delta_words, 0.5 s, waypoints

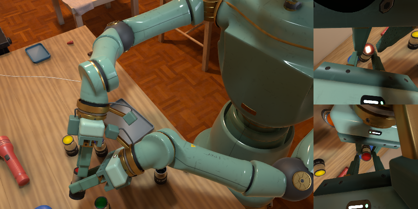R -165 590 308, -21 77 -60, 29 -53 -79, 36. L -175 620 283, -90 38 -21, 7 61 79, 34. Camera 741, 0 77 64, 100 0 0

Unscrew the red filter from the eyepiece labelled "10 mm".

R left 1 up 1 tipnear 15 cw 54 tipright 42 open 1 L away 2 tipaway 0 close 10
